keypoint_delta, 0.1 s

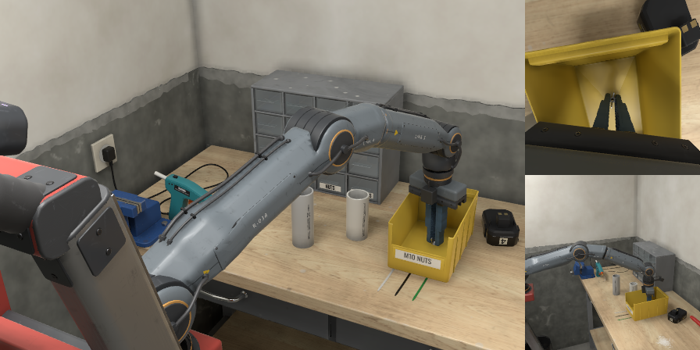R 386 867 1350, 5 100 4, 68 0 -73, 12. Camera 894, -2 45 89, 100 5 0

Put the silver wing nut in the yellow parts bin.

R500500500490500511510500489
